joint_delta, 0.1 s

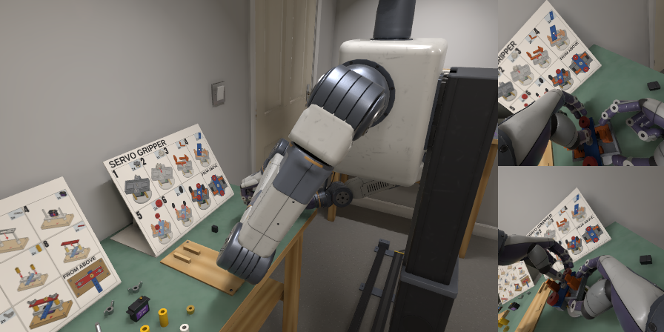R joints -31 27 -28 112 14 7 72, 326 -46 55, 29 92 -26, 95 -30 2, 45, tips 16 18 124, 25 75 125, 7 80 125, -10 42 57, -22 41 52. L joints 24 18 -71 122 -5 -99 67, 373 -13 81, 0 0 -100, -100 8 0, 25, tips 15 -27 124, 24 -67 125, 6 -68 125, -10 -40 66, -22 -39 59. Torso joints 827. Base. Camera -71 757 596, 48 -78 -39, -86 -52 -1

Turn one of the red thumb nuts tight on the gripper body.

R500500500501501494501485t502508499i498498500m500492498r500501499l500500500 L499498498495495498508491t499496500i500504500m500503500r500500500l500500500 T499 B500500500
